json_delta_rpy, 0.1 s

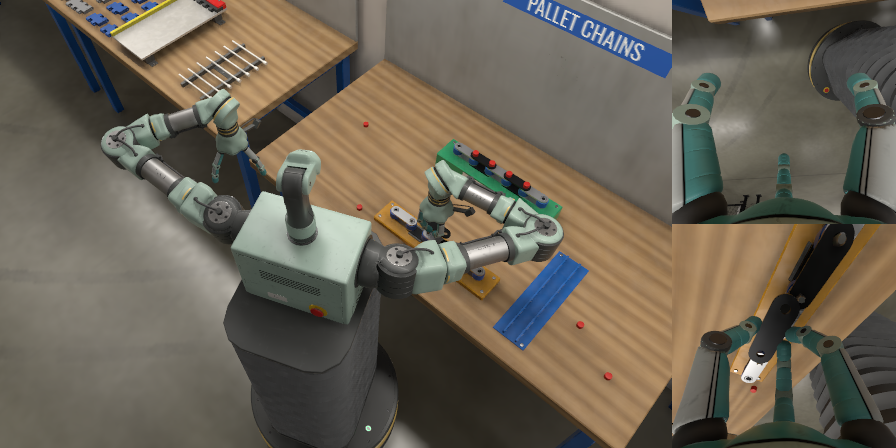R 357 -245 919, 1 -1 -100, -91 41 -1, 23, tips 0 -37 152, 11 4 148, -8 4 147. L 332 361 1009, 0 0 -100, 0 -100 0, 142, tips 0 82 147, 71 -41 147, -71 -41 147. Base. Camera -574 -346 2294, 51 23 -83, 35 -94 -4

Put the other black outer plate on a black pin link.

{"right": {"position": {"x": -1.6, "y": 15.2, "z": -2.9}, "grip": 0.05}}
